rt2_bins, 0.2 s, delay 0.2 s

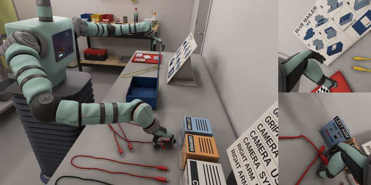R 624 -334 -2, 2 -11 -99, 98 19 0, 12, tips 14 22 90, 14 58 91, 6 36 62. L 561 578 128, 1 0 -100, -100 -6 -1, 67, tips 12 0 104, 18 -79 105, 3 -79 105. Base. Camera 584 -822 532, -11 86 -50, 99 13 1

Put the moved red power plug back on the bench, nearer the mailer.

0 128 128 128 128 128 128 235 128 129 128 128 127 128 128 128 128 128 128 128 128 128 128 44 128 128 128 128 128 128 128 128 128 128 128 128
